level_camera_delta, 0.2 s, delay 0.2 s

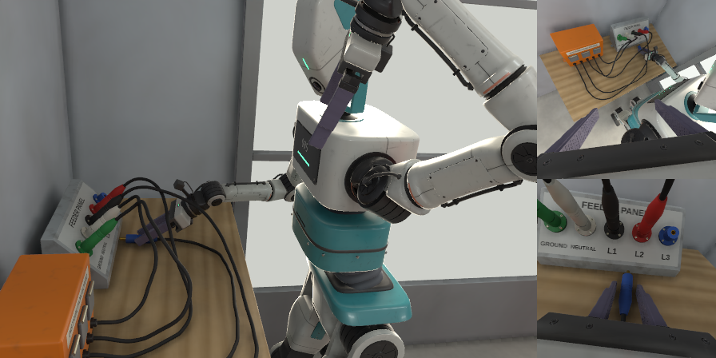R -329 729 1260, -81 57 -10, -12 0 99, 45. L 112 200 794, -26 90 35, 19 -30 93, 128. Base. Camera 751, 3 38 93, 100 -8 0

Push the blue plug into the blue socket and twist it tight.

R498504499500500500460 L500500500 B500500500
